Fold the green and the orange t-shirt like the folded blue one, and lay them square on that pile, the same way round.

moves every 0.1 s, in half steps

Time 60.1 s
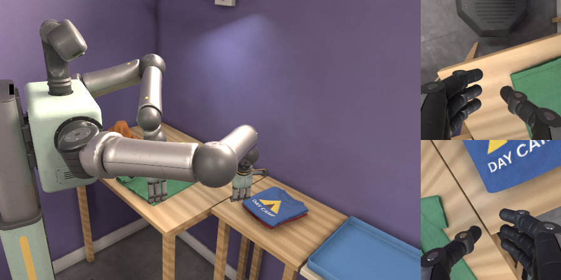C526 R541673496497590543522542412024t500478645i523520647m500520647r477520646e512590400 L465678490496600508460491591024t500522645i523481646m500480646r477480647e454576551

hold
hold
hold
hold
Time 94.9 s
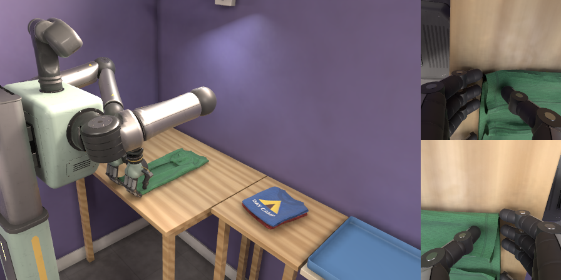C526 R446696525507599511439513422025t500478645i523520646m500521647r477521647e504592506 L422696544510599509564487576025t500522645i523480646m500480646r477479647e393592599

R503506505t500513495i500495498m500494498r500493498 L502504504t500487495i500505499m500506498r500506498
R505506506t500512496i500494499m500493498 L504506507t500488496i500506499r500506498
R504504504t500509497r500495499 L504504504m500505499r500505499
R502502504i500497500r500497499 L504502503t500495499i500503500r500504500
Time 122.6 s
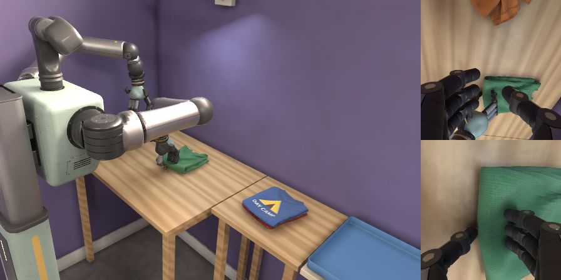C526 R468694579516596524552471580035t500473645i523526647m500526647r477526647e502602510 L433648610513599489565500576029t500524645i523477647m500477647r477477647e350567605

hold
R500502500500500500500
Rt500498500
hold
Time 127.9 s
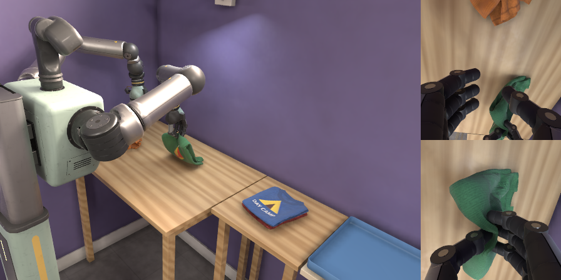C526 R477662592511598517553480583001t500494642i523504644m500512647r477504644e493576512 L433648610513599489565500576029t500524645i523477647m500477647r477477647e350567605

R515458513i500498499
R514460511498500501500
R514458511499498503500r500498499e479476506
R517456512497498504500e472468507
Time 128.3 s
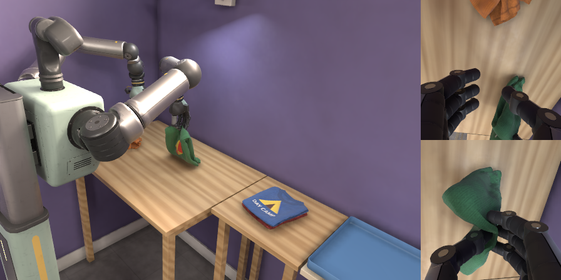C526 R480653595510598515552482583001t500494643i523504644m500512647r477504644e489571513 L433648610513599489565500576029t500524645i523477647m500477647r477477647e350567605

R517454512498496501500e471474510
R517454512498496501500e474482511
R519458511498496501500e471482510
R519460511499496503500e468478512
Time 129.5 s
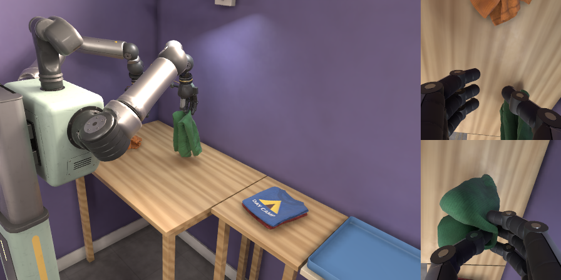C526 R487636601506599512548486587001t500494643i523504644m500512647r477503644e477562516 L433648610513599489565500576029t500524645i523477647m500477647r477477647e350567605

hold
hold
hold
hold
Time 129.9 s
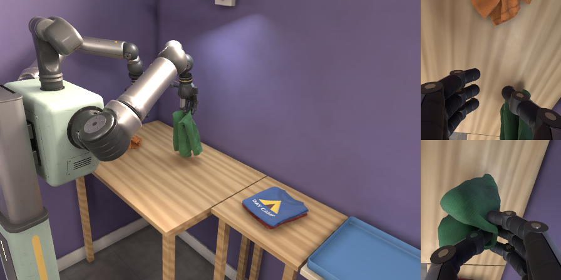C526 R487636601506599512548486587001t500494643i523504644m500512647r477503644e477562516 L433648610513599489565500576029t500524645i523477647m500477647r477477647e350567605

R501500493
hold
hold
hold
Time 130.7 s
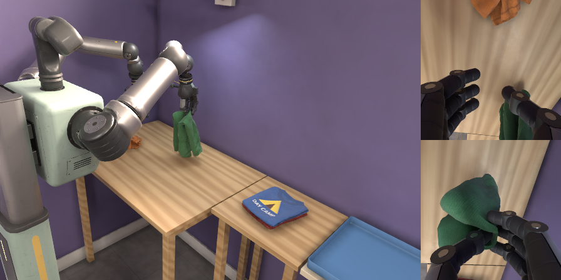C526 R487637600506599512548486587001t500494643i523504644m500512647r477503644e477562516 L433648610513599489565500576029t500524645i523477647m500477647r477477647e350567605

hold
hold
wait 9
R500494496 L500492496
R500480496e496488506 L500480496e504484500
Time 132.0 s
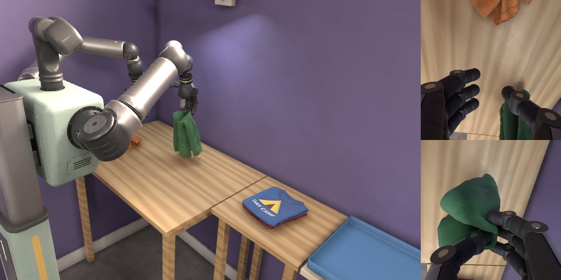C526 R487636600506599512548486587001t500494643i523504644m500512647r477503644e477561516 L433648610513598489565500576029t500524645i523477647m500477647r477477647e350567605

R500464496e496470506 L501464497e507466501
R498452496e495460507 L499452498e507456501
R498444496e492458506 L498444496e506454499
R500446496e492460506 L500446496e506456499
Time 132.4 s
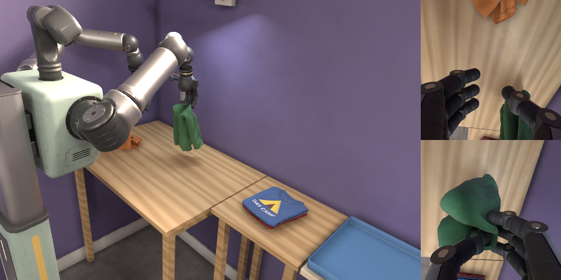C526 R487627600506599512548486587001t500494643i523504644m500512647r477503644e477552516 L432638610513599489565500576029t500524645i523477647m500477647r477477647e350558605

R500454496e494464505 L501454497e506458499
R500460496e496466506 L501460497e506462499
R501460497e496466506 L501460497e505462502
R500468496e501466506 L498468496e506464504
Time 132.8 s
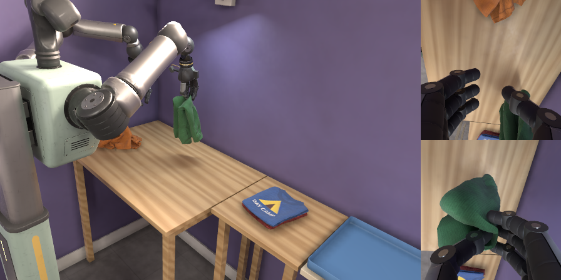C526 R487617600506599512548486587001t500494643i523504644m500512647r477503644e477544516 L433629610513598489565500576029t500524645i523477647m500477647r477477647e350549604

R500482496e503480505 L498482496e507478501
hold
hold
hold
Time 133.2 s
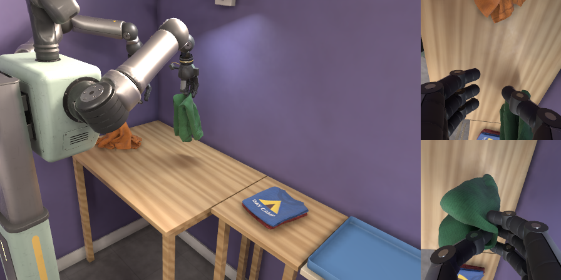C526 R487616600506599513548486587001t500494643i523504644m500512647r477503644e477541516 L432627610513599489565500576029t500524645i523477647m500477647r477477647e350546605

hold
hold
hold
hold
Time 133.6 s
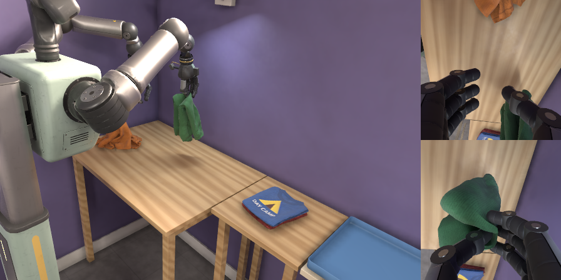C526 R487615600506599513548486587001t500494643i523504644m500512647r477503644e477541516 L432627610513599489565500576029t500524645i523477647m500477647r477477647e350546605

B500495497
B499482491
B497466483
B496455477
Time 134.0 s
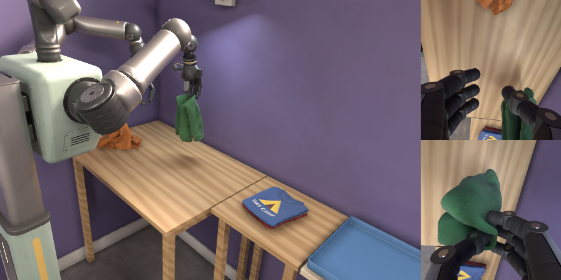C526 R494616594507599512550486586001t500494643i523504644m500512647r477503644e484540508 L440628606514598488566500575029t500524645i523477647m500477647r477477647e359546601

R513496482502500504500 B496453475
B497459478
B498473486
hold
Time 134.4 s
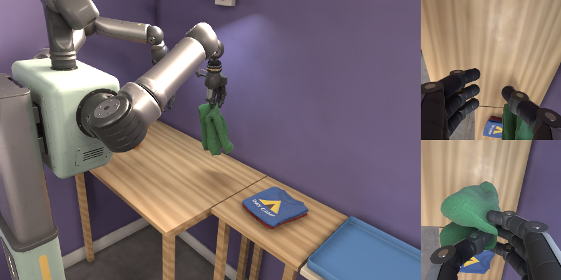C526 R517615570506599513555486582001t500494643i523504644m500512647r477503644e498541489 L464627585511599489571500570029t500524645i523477647m500477647r477477647e379546589

hold
hold
hold
hold
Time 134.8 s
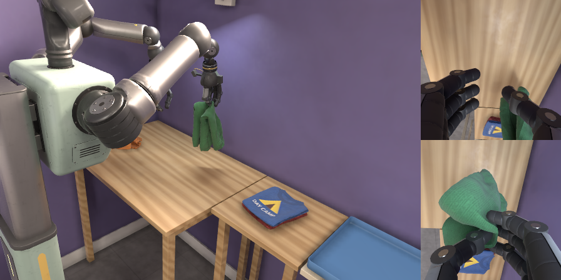C526 R513616575507599511555487583001t500494643i523504644m500512647r477503644e497541490 L459628590513598487571500571029t500524645i523477647m500477647r477477647e378546590

hold
hold
hold
hold
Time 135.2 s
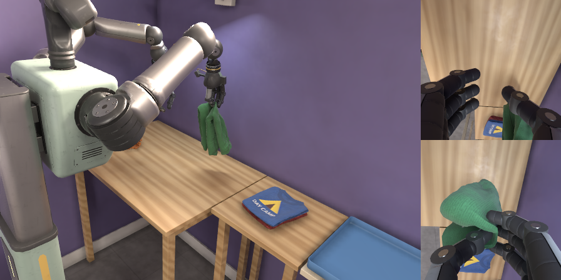C526 R515615572506599512555486582001t500494643i523504644m500512647r477503644e498541490 L462627587512599488571500570029t500524645i523477647m500477647r477477647e379546590

hold
hold
hold
hold
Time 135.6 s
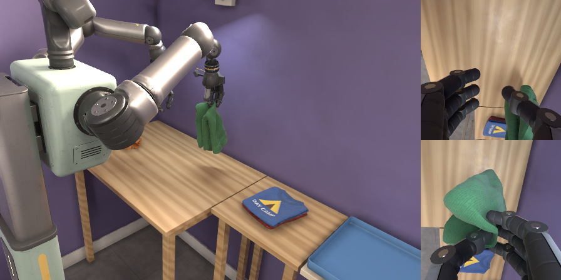C526 R515615573507599512555486582001t500494643i523504644m500512647r477503644e498541490 L461627588512598488571500570029t500524645i523477647m500477647r477477647e378546590

hold
hold
R497498495500496500500
R501498493499490498500
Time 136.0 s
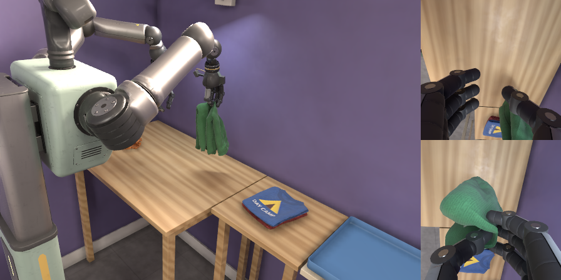C526 R514615573506599512554487583001t500494643i523504644m500512647r477503644e498541490 L461627588512598488571500570029t500524645i523477647m500477647r477477647e378546590

R505498488499482498500
R505500484499474498500
R508500480498466496500
R510500479497460495500
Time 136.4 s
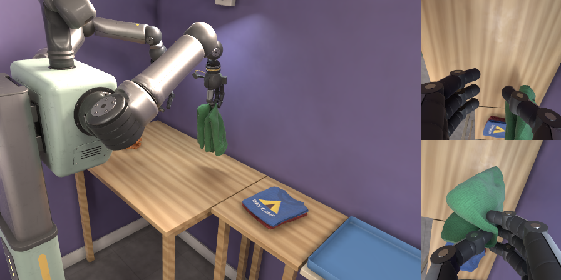C526 R516616571506599512537486592001t500494643i523504644m500512647r477503644e500539487 L461627588512599488571500570029t500524645i523477647m500477647r477477647e379546590

R509500478497458495500
R511500477497454495500
R514500475496450496500
R516500474496450496500e505486484
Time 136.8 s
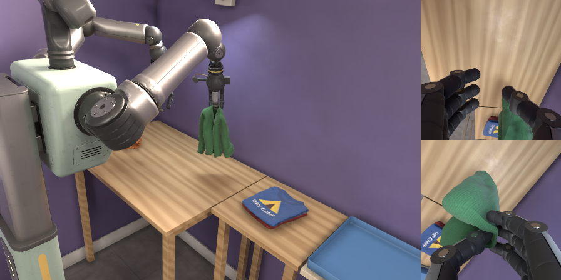C526 R518616567506599512503487599001t500494642i523504644m500512647r477503644e503536483 L461627588512598488571500570029t500524645i523477647m500477647r477477647e378546590

R515502472497452495500e506484481
R517502471497452495500
R519500470497454495500
R520500472497458495500
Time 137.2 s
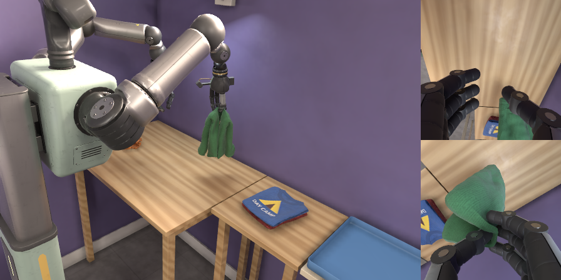C526 R522617562505599513467490594001t500494642i523504644m500513647r477503644e505533477 L461627588512598488571500570029t500524645i523477647m500477647r477477647e378546590

R524500472496460493500e517504485
R528502470496460493500e523512484
R536504464496458493500e525510479
R542502459496456493500e526508476
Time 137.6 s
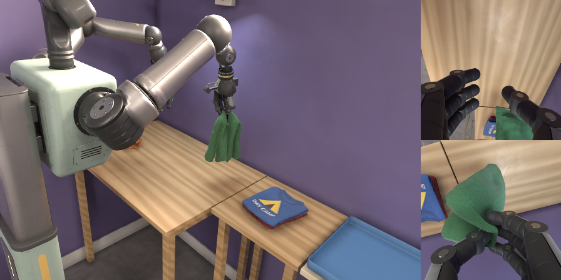C526 R529618556507599513440494580001t500494642i523504644m500513647r477503644e510533472 L461627588512598488571500570029t500524645i523477647m500477647r477477647e378546590

R547502456496454493500e529512472
R549502455496454491500e530516471
R555502453496452491500e528514470
R555502454496454491500e526512471
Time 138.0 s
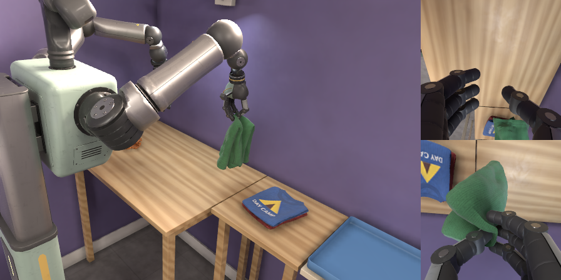C526 R540618547508599513416500554001t500494642i523504644m500513647r477503644e516535465 L461627588512599488571500570029t500524645i523477647m500477647r477477647e378546590

R556504452496454491500e524514472
R557504453496456491500e524516472
R557504453496458491500e519512475
R555504457496460491500e517512480
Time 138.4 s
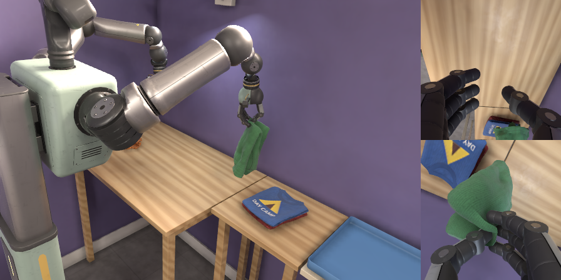C526 R553620538510599513403506523001t500494642i523504644m500513647r477503644e522537457 L461627588512599488571500570029t500524645i523477647m500477647r477477647e378546590

R550504462494464492500e516516483
R546504463495466494500
R546504466495468494500
R545504469496470493500e513518494
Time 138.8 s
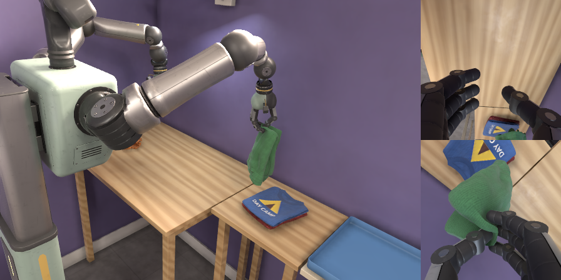C526 R564621530511599513401512497001t500494642i523504644m500513647r477503644e525539453 L461627588512599488571500570029t500524645i523477647m500477647r477477647e378546590

R547504470496472493500
R547508470495472494500e509520504
R550508470493470495500e509524509
R546508472493470495500
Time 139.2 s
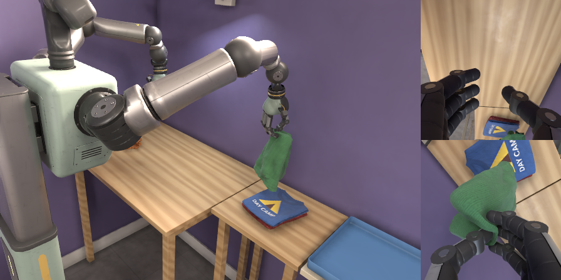C526 R575623524512598512404515475001t500494642i523504644m500513647r477503644e527543451 L461627588512599488571500570029t500524645i523477647m500477647r477477647e378546590

R547508474495470494500
R546508475495472494500e505522515
R542506477496474496500e505524520
R537506479494476496500e504526522
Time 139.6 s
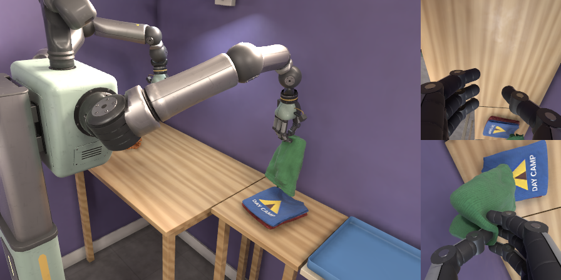C526 R585625519513598511412517455001t500494642i523504644m500513647r477503644e529547452 L461627588512599488571500570029t500524645i523477647m500477647r477477647e378546590

R531506482496480496500
R524506486496484496500m500488496
R517502489496488497500
R508498494499492498500
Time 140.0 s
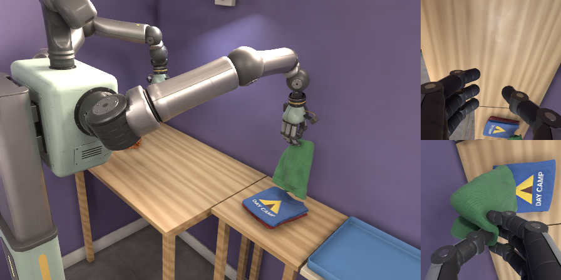C526 R592627516514599510419517444001t500494642i523504644m500513648r477503644e529549455 L461627588512599488571500570029t500524645i523477647m500477647r477477647e378546590

R503498496t500509496
hold
Ri500498500
Rr500499500
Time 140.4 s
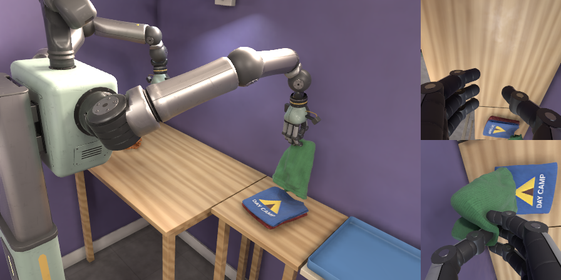C526 R592627516514598511420518443001t500494643i523504644m500513648r477503644e529549455 L461627588512599488571500570029t500524645i523477647m500477647r477477647e378546590

Ri500497499
hold
R495498498
Rr500499500
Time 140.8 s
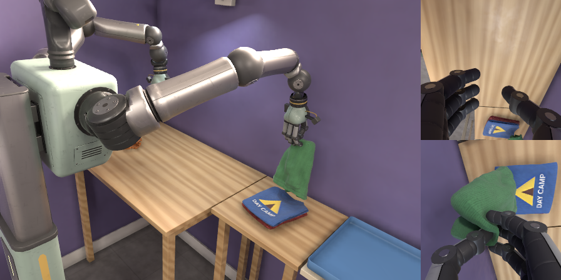C526 R592627516514598510420518443001t500494643i523503644m500513648r477502644e529549455 L461627588512599488571500570029t500524645i523477647m500477647r477477647e378546590

hold
hold
Rm500487495
hold
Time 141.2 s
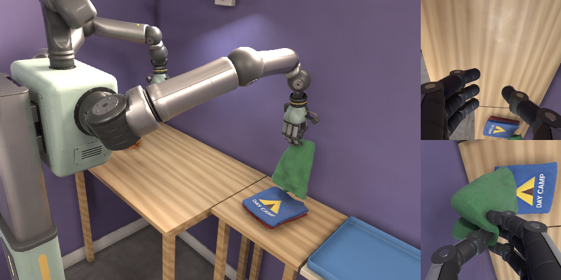C526 R592627516514598510420518443001t500494643i523503644m500513648r477502644e529549455 L461627588512599488571500570029t500524645i523477647m500477647r477477647e378546590

hold
hold
hold
hold
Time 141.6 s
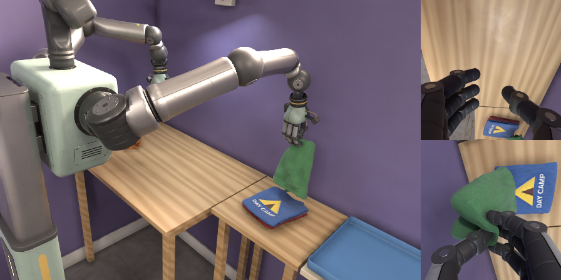C526 R592627516514598510420518443001t500494643i523503644m500513648r477502644e529549455 L461627588512599488571500570029t500524645i523477647m500477647r477477647e378546590

hold
hold
hold
hold
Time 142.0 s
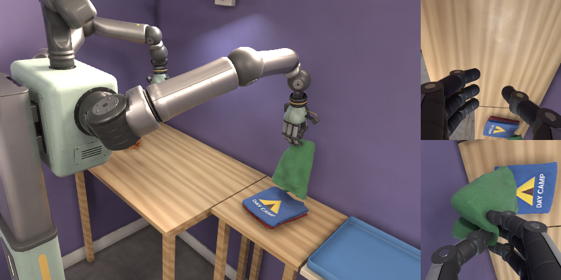C526 R592627516514598510420518443001t500494643i523503644m500513648r477502644e529549455 L461627588512599488571500570029t500524645i523477647m500477647r477477647e378546590

hold
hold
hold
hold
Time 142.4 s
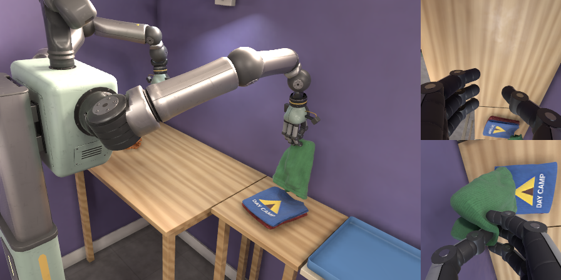C526 R592627516514598510420518443001t500494643i523503644m500513648r477502644e529549455 L461627588512599488571500570029t500524645i523477647m500477647r477477647e378546590

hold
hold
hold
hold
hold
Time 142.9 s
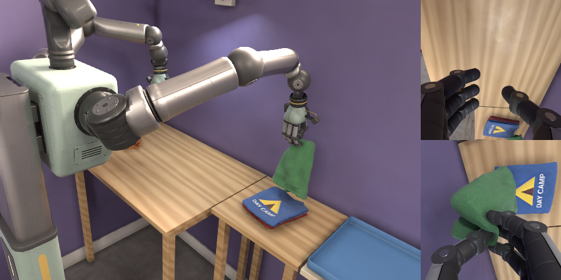C526 R592627516514598510420518443001t500494643i523503644m500513648r477502644e529549455 L461627588512599488571500570029t500524645i523477647m500477647r477477647e378546590

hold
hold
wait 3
R496500497
R496502497503500496500
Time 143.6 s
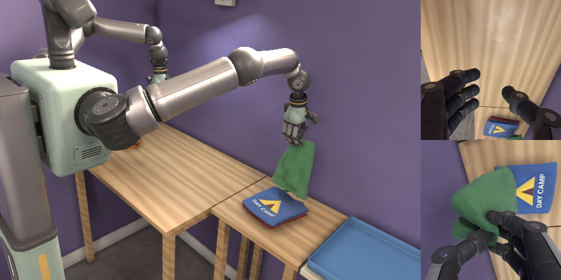C526 R592627516514598510420518443001t500494643i523503644m500513648r477502644e529549454 L461627588512599488571500570029t500524645i523477647m500477647r477477647e378546590

R497506499505500493500
R499508498506500490500e513514473
R499514498508500489500e516520465
R498516501511500486500e517520458
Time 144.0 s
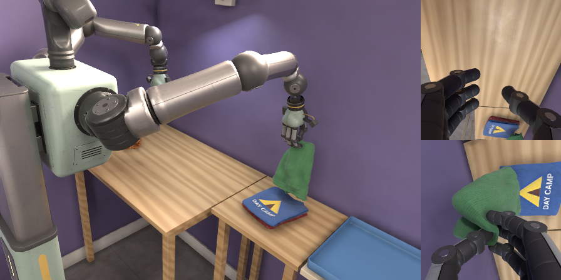C526 R593629516521597515421526444001t500494643i523503644m500513648r477502644e532551447 L461627588512599488571500570029t500524645i523477647m500477647r477477647e378546590

R499516503513500485500t500510495
R498516501513500485500
R498516501512500483500
R499516503512500483500
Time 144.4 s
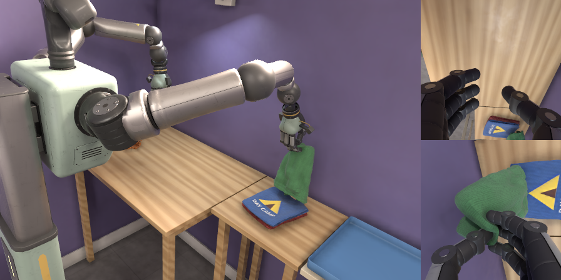C526 R593633517532592523425540447001t500494643i523503644m500513648r477502644e535554436 L461627588512599488571500570029t500524645i523477647m500477647r477477647e378546590

R499518503513500485500
R498516501513500485500
R498514501509500487500e509530473
R500510500508500489500
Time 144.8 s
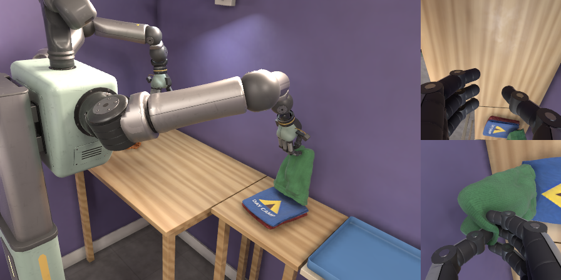C526 R594637518542586530430552450001t500494643i523503644m500513648r477502644e537558429 L461627588512599488571500570029t500524645i523477647m500477647r477477647e379546590

R499506498505500493500
R497502499504500496500
hold
hold
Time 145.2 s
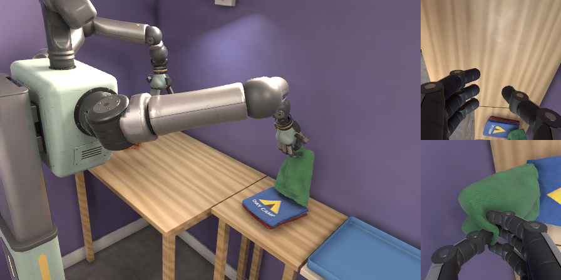C526 R594638518545583533432556452001t500494643i523503644m500513648r477502644e537560426 L461627588512599488571500570029t500524645i523477647m500477647r477477647e379546590

hold
hold
hold
R498496501499500498500
